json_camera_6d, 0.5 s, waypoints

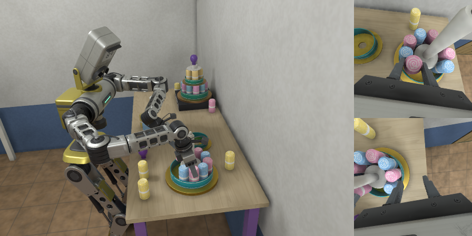R 66 214 1125, 29 81 51, 22 47 -86, 51. L 11 134 1325, 68 67 30, -10 49 -87, 44. Base. Camera 1707, -5 -87 -48
{"right": {"position": [0.066, 0.214, 1.125], "rotation": [0.932, -0.361, 0.042, 0.219, 0.466, -0.857], "gripper": 0.051}, "left": {"position": [0.011, 0.134, 1.325], "rotation": [0.730, -0.556, -0.398, -0.101, 0.489, -0.866], "gripper": 0.044}, "base": [0.000, 0.000, 0.000]}

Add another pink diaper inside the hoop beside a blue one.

{"right": {"position": [0.066, 0.214, 1.125], "rotation": [0.932, -0.361, 0.042, 0.219, 0.466, -0.857], "gripper": 0.051}, "left": {"position": [0.012, 0.168, 1.343], "rotation": [0.730, -0.555, -0.399, -0.102, 0.489, -0.866], "gripper": 0.041}, "base": [0.000, 0.000, 0.000]}
